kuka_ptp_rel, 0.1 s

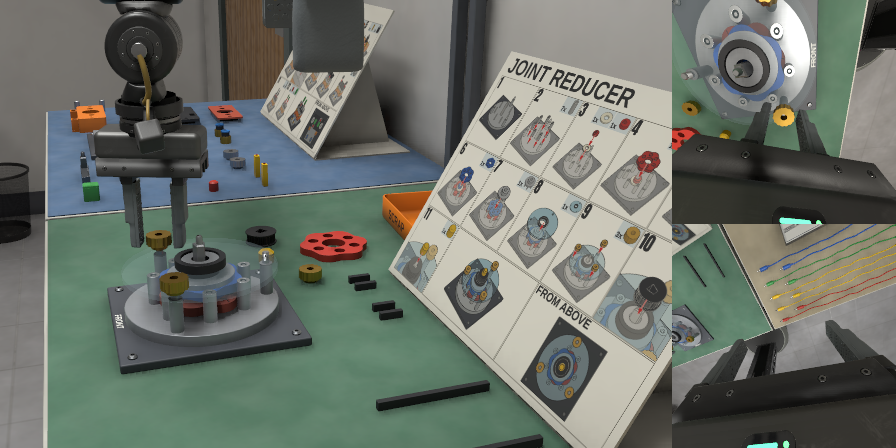R joints 143 32 -131 90 -84 42 134, 517 -350 370, 0 0 -100, 0 -100 0, 110. L joints 108 28 -121 126 -63 0 83, 421 206 79, 0 0 -100, -98 19 0, 36. Torso joints 745. Base. Camera 480 -656 398, 15 93 -34, 99 -16 1

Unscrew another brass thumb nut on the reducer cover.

L: PTP_REL {A1 -0.02, A2 0.07, A3 0.10, A4 0.19, A5 -0.08, A6 -0.26, A7 -11.61}
